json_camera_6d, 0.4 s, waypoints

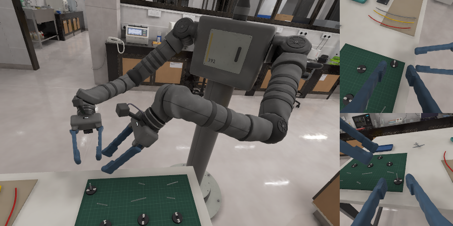R -264 142 545, 30 78 -54, -92 10 -37, 44. L -173 133 478, -73 66 17, -31 -55 78, 45. Camera 1312, 12 -84 -53
{"right": {"position": [-0.264, 0.142, 0.545], "rotation": [0.236, -0.615, -0.752, -0.923, 0.100, -0.371], "gripper": 0.044}, "left": {"position": [-0.173, 0.133, 0.478], "rotation": [-0.605, -0.516, -0.606, -0.310, -0.549, 0.777], "gripper": 0.045}}

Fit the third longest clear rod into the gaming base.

{"done": true}
